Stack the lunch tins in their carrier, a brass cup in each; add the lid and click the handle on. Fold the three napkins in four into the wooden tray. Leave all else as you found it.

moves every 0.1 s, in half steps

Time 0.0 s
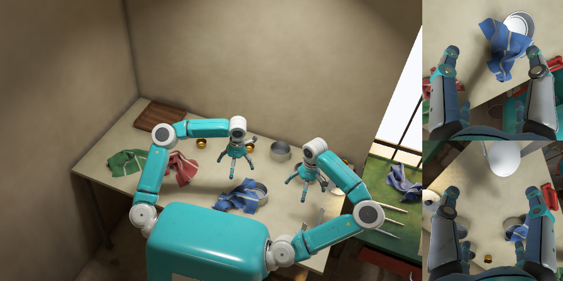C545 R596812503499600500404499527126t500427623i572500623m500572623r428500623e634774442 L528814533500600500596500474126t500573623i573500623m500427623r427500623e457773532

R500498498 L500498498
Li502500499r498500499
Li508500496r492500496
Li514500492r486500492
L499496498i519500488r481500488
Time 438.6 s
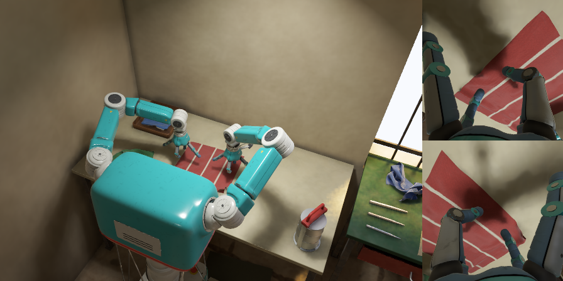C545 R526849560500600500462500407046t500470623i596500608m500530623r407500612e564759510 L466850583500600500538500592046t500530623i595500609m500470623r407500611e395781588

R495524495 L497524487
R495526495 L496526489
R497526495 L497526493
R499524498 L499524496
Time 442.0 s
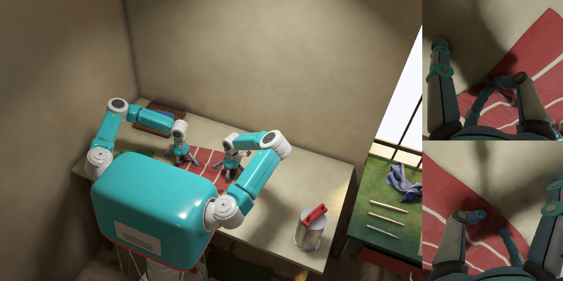C545 R525861559500600500462500407033t500478623i596500608m500524623r407500612e563766513 L465863581500600500538500592000t500509616i585500617m500496614r412500616e396789588

Rt500505500m500496500 L500500500t500491496i497500502
Rt500505500m500496500 L500502500t500490495i497500502m500513493r503500502
Rt500504500m500496500 L499506498t500486493i499500501m500515491r504500503
Rt500504500m500496500 L499504498t500485493i499500500m500516491r505500503
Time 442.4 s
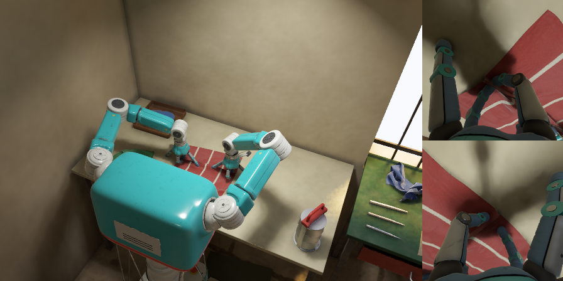C545 R525861559500600500462500407023t500484623i596500608m500520623r407500612e563766513 L466862581501600501538499592000t500508619i583500619m500496615r416500618e396789588

Rt500504500m500496500 Lr502500501
R500504498t500504501m500496501 Lt500484491m500518489
Rt500504501 L499506498i497500502m500519488r501500500
Rt500504501m500496501 L499506498t500483490i495500502m500520487r502500501
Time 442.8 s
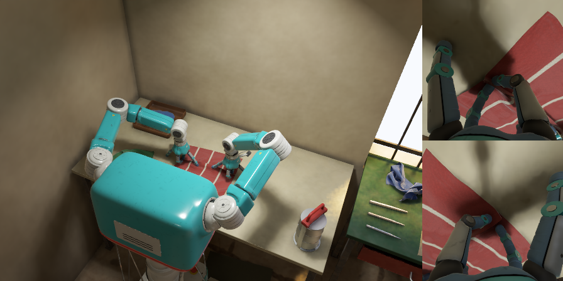C545 R525861559500600500462500407013t500489623i596500608m500516623r407500611e563766513 L466862581501600501538499592000t500507620i582500619m500495618r419500619e396788588

Rt500505500m500496500 L499504498i496500502r503500502
Rt500505500m500495500 Lm500521485r503500502
Rt500505500m500495500 Lt500484488i497500501r502500501
Rt500500499m500497500 Lm500522484r500500499
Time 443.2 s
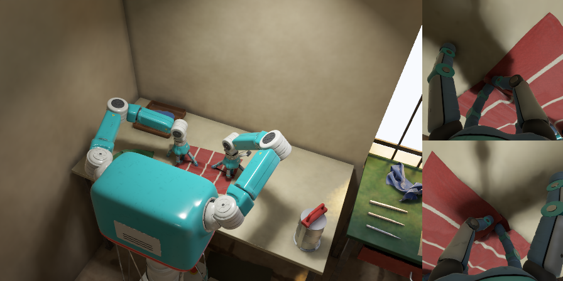C545 R525861559500600500462500407007t500493624i596500608m500513624r407500611e563766513 L465862581500600500538499592000t500507621i577500621m500495619r421500621e396788588

R500504498t500508495i499500501m500488494r498500498 L498504500r500500499
Rt500517489i498500502m500476485r500500499 Lr501500500
Rt500524484i496500504m500469476r503500502 Lr503500502
R499502498t500522485i495500504r504500503
